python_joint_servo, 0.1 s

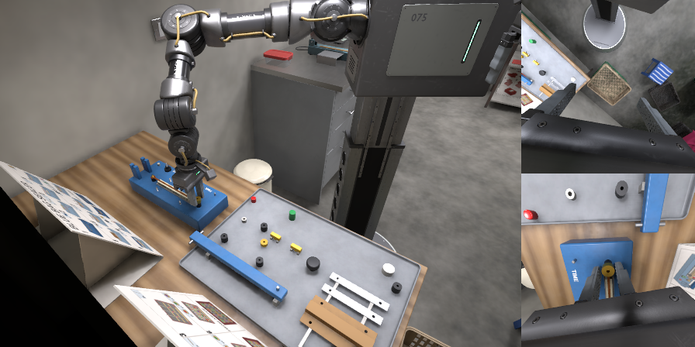R joints 20 90 -55 98 -55 -4 -151, 284 -633 89, 0 0 -100, 92 -39 0, 27. L joints 136 20 -88 140 -64 41 -140, 296 112 466, 0 0 -100, 0 100 0, 110. Torso joints 891. Camera 922 -393 714, -77 -5 -64, -5 100 -2
right.servo_j([0.345, 1.579, -0.965, 1.712, -0.954, -0.074, -2.634])
right.gripper.move(0.027)
left.servo_j([2.379, 0.356, -1.532, 2.437, -1.111, 0.708, -2.442])
left.gripper.move(0.110)
torso.move(0.891)

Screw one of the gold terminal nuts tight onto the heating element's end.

right.servo_j([0.347, 1.579, -0.963, 1.715, -0.958, -0.075, -2.633])
right.gripper.move(0.016)
